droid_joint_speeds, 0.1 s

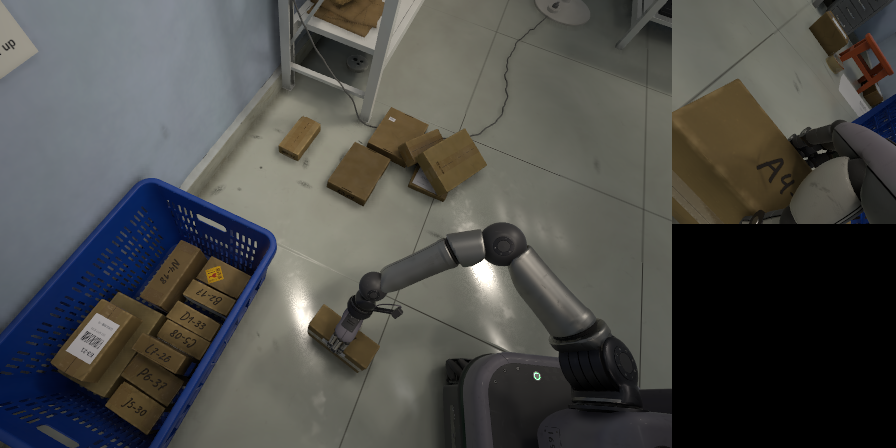R joints 110 52 37 87 -28 -31 -72, 522 -210 142, 0 0 -100, 49 87 0, 67, tips 13 4 104, 18 84 105, 3 82 105, -10 82 102. Torso joints 69. Base. Camera 630 -51 1104, -5 -45 -89, -99 -9 10

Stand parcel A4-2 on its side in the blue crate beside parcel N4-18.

[0.51, 0.02, -0.18, 0.16, -0.08, -0.21, 0.28, 0.36, 0.000, 0.000, 0.000, 0.000, 0.000, 0.000, 0.000, 0.000, 0.000, 0.000, 0.000, 0.000, 0.000, 0.000, 0.000, 0.00]
